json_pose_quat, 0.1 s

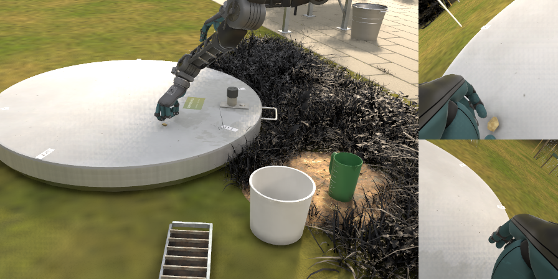R 509 -111 326, 0 0 -100, 100 0 0, 96, tips 15 -12 123, 21 106 124, 4 106 125, -13 107 122. L 374 350 130, 0 0 -100, -9 -100 1, 16, tips 17 -25 106, 18 -69 107, 6 -43 74, -10 -40 66. Base. Camera -598 1423 801, 52 -72 -46, -80 -60 3
{"right": {"position": [0.509, -0.111, 0.326], "rotation": [0.000, -0.707, -0.707, 0.000], "gripper": 0.096, "thumb": [0.015, -0.012, 0.123], "index": [0.021, 0.106, 0.124], "middle": [0.004, 0.106, 0.125], "ring": [-0.013, 0.107, 0.122]}, "left": {"position": [0.374, 0.350, 0.130], "rotation": [0.003, 0.999, -0.045, -0.002], "gripper": 0.016, "thumb": [0.017, -0.025, 0.106], "index": [0.018, -0.069, 0.107], "middle": [0.006, -0.043, 0.074], "ring": [-0.010, -0.040, 0.066]}, "base": [0.000, 0.000, 0.000]}

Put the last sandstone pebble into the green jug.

{"right": {"position": [0.509, -0.111, 0.327]}, "left": {"position": [0.375, 0.358, 0.123], "rotation": [0.001, 0.999, -0.045, -0.003], "index": [0.017, -0.069, 0.107]}}
